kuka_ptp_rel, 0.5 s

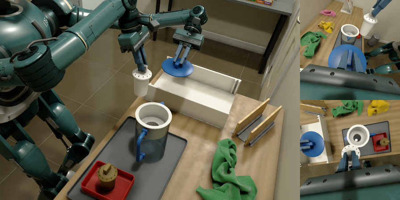R joints 113 9 -83 81 -89 100 78, 493 11 352, 34 -4 -94, -11 -99 1, 12. L joints 79 27 -40 44 108 -105 105, 586 180 290, -13 -82 -55, -99 16 0, 15. Torso joints 395. Base. Camera 676 -641 819, -16 72 -67, 96 29 8

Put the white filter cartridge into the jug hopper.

R: PTP_REL {A1 -2.36, A2 4.02, A3 -1.85, A4 -7.26, A5 -3.06, A6 -2.86, A7 -11.59}
R: GRIP(0.2)
L: PTP_REL {A1 -0.21, A2 0.24, A3 0.10, A4 0.47, A5 0.11, A6 0.04, A7 0.14}
L: GRIP(0.0)
